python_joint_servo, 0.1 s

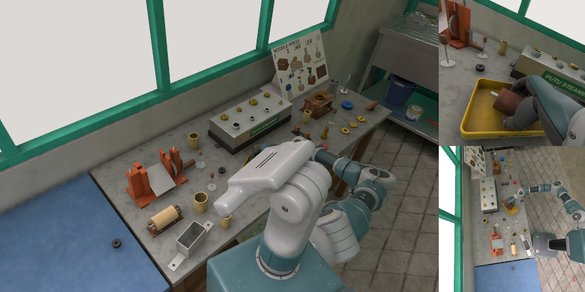R joints 37 68 -53 76 115 -34 -30, 577 -375 27, 9 32 -94, 96 23 17, 58, tips 15 11 124, 20 84 125, 3 83 125, -13 82 122, -28 84 109. Torso joints 672. Base. Camera -123 232 1005, 62 -36 -69, -47 -88 3
arm.servo_j([0.654, 1.187, -0.923, 1.329, 2.002, -0.586, -0.530])
arm.gripper.move(0.058)
arm.move_thumb(0.015, 0.011, 0.124)
arm.move_index(0.020, 0.084, 0.125)
arm.move_middle(0.003, 0.083, 0.125)
arm.move_ring(-0.013, 0.082, 0.122)
arm.move_little(-0.028, 0.084, 0.109)
torso.move(0.672)
base.move(0.000, 0.000, 0.000)

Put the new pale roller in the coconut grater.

arm.gripper.move(0.062)
arm.move_thumb(0.015, 0.009, 0.124)
arm.move_index(0.021, 0.085, 0.125)
arm.move_middle(0.003, 0.084, 0.125)
arm.move_ring(-0.013, 0.085, 0.122)
arm.move_little(-0.028, 0.087, 0.109)
